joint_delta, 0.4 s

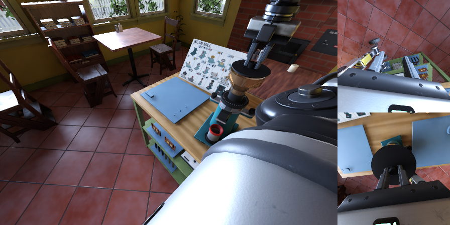R joints 58 123 -48 107 -70 98 -103, 211 -540 1153, 0 0 -100, -100 -8 0, 24. L joints 70 62 -69 124 -96 98 -60, 360 240 1003, 0 0 -100, 87 -50 -1, 52. Torso joints 471. Base. Head -42 47. Camera 99 -53 1343, 51 -46 -73, -67 -74 0

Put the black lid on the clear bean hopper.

R496506480509498476557491 B500500500
